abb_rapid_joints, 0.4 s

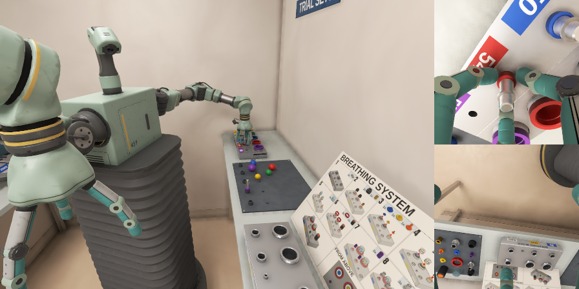R joints 4 121 3 110 -91 105 76, 330 -462 337, 0 0 -100, 0 100 0, 142, tips 0 -82 147, 71 41 147, -71 41 147. L joints 67 87 -84 83 -115 87 60, 354 625 47, 0 0 -100, 3 100 0, 23, tips 0 20 146, 17 -10 146, -16 -10 147. Torso joints 365. Base. Camera 617 -632 583, -31 87 -39, 95 31 -5
T_ROB_R: MoveAbsJ [4.4,121.2,3.2,110.1,-90.8,104.5,75.9], vmax, fine, tool0;
T_ROB_R: g_MoveTo 142.1;
T_ROB_R: Set_thumb [0.0,-81.8,146.7];
T_ROB_R: Set_index [70.7,40.8,146.7];
T_ROB_R: Set_middle [-70.7,40.8,146.7];
T_ROB_L: MoveAbsJ [67.4,86.6,-84.3,83.5,-114.8,86.9,59.6], vmax, fine, tool0;
T_ROB_L: g_MoveTo 23.2;
T_ROB_L: Set_thumb [0.0,20.3,146.4];
T_ROB_L: Set_index [16.9,-9.9,145.8];
T_ROB_L: Set_middle [-16.2,-9.6,146.5];
Set_torso [364.5];
Set_base [0.0,0.0,0.0];

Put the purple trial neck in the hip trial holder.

T_ROB_R: MoveAbsJ [4.5,121.2,3.1,110.1,-90.9,104.5,75.9], vmax, fine, tool0;
T_ROB_L: MoveAbsJ [71.8,88.2,-80.5,88.6,-119.8,97.3,57.1], vmax, fine, tool0;
T_ROB_L: g_MoveTo 32.9;
T_ROB_L: Set_thumb [0.0,24.7,146.8];
T_ROB_L: Set_index [20.8,-12.2,146.3];
T_ROB_L: Set_middle [-22.0,-13.0,147.0];
Set_base [-0.1,-0.2,0.0];
